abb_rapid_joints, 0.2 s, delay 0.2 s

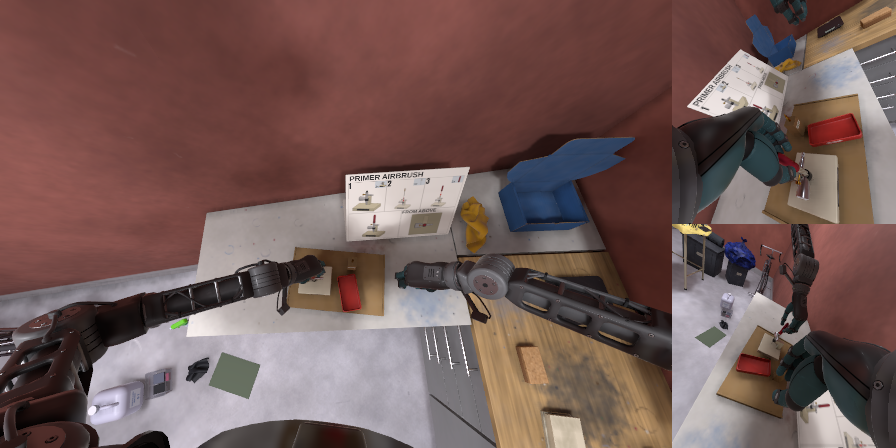R joints 75 70 -117 122 91 -27 -45, 330 -191 271, 0 1 -100, 12 99 1, 21, tips 15 29 124, 23 65 125, 6 65 125, -10 40 66. L joints 21 50 -73 112 23 -36 21, 341 96 165, 0 0 -100, -62 79 0, 23, tips 15 -28 125, 23 -66 126, 7 -66 125, -10 -41 66. Torso joints 732. Base. Head 6 69. Camera 216 6 970, 36 4 -93, 11 -99 0
T_ROB_R: MoveAbsJ [74.8,70.3,-116.7,122.1,90.6,-27.4,-44.8], vmax, fine, tool0;
T_ROB_R: g_MoveTo 21.2;
T_ROB_R: Set_thumb [15.0,28.7,124.1];
T_ROB_R: Set_index [23.5,64.8,124.8];
T_ROB_R: Set_middle [6.1,64.9,125.2];
T_ROB_R: Set_ring [-10.4,40.5,65.9];
T_ROB_L: MoveAbsJ [21.1,49.5,-73.1,111.8,22.6,-36.1,20.6], vmax, fine, tool0;
T_ROB_L: g_MoveTo 23.0;
T_ROB_L: Set_thumb [14.9,-27.8,124.8];
T_ROB_L: Set_index [23.4,-65.8,125.8];
T_ROB_L: Set_middle [6.7,-65.8,125.4];
T_ROB_L: Set_ring [-9.8,-40.6,65.8];
Set_torso [732.0];
Set_base [0.0,0.0,0.0];
Set_head [6.1,68.7];

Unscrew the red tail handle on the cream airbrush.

T_ROB_R: MoveAbsJ [74.8,70.3,-116.7,122.2,90.7,-27.5,-44.8], vmax, fine, tool0;
T_ROB_R: g_MoveTo 21.1;
T_ROB_R: Set_thumb [14.6,28.4,123.9];
T_ROB_R: Set_index [23.5,64.9,124.8];
T_ROB_R: Set_middle [6.1,65.1,125.2];
T_ROB_R: Set_ring [-10.4,40.5,66.0];
T_ROB_L: MoveAbsJ [46.6,49.1,-96.4,103.8,72.8,-27.1,-34.9], vmax, fine, tool0;
T_ROB_L: g_MoveTo 23.1;
T_ROB_L: Set_thumb [14.9,-26.9,124.8];
T_ROB_L: Set_index [23.4,-65.7,125.8];
T_ROB_L: Set_ring [-9.8,-40.6,66.0];
Set_base [0.0,0.2,0.0];
